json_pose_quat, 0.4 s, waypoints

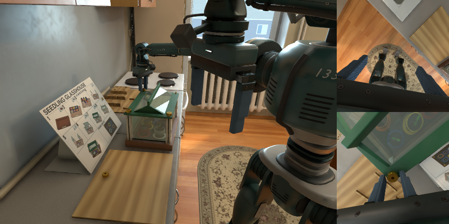R 275 -756 195, 1 -1 -100, 87 49 0, 32. L 414 53 430, 0 0 -100, 0 -100 0, 110. Base. Camera 645 347 596, -39 -82 -42, -91 42 2
{"right": {"position": [0.275, -0.756, 0.195], "rotation": [0.005, 0.503, 0.864, 0.000], "gripper": 0.032}, "left": {"position": [0.414, 0.053, 0.430], "rotation": [0.000, 1.000, 0.001, 0.000], "gripper": 0.110}, "base": [0.000, 0.000, 0.000]}

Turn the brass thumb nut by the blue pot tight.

{"right": {"position": [0.273, -0.756, 0.194]}}
